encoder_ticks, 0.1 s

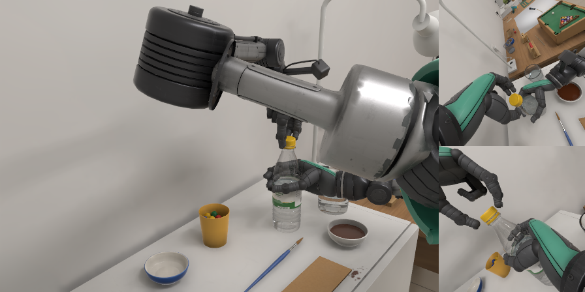R joints 64 -4 -88 55 -122 -10 -98, 521 304 117, -17 97 -17, 98 18 9, 25, tips 14 22 123, 22 67 124, 4 57 124, -12 64 119, -28 83 110. L joints -37 113 40 106 107 -43 -3, 524 275 218, 0 0 -100, -85 53 0, 39, tips 15 -20 124, 24 -73 125, 7 -74 125, -10 -41 66, -22 -39 59. Torso joints 260. Camera -345 477 548, 93 -6 -36, -7 -100 -2
2771,2004,1048,2676,656,1937,937,25,14,22,123,22,67,124,4,57,124,-12,64,119,-28,83,110,1630,3337,2501,3251,3265,1558,2010,39,15,-20,124,24,-73,125,7,-74,125,-10,-41,66,-22,-39,59,260

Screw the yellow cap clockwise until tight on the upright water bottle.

2771,2002,1043,2670,656,1933,941,9,15,47,117,21,53,121,4,49,121,-11,60,117,-28,84,110,1628,3339,2501,3248,3267,1558,2009,32,15,-24,124,24,-69,125,7,-69,125,-10,-41,65,-21,-39,60,259
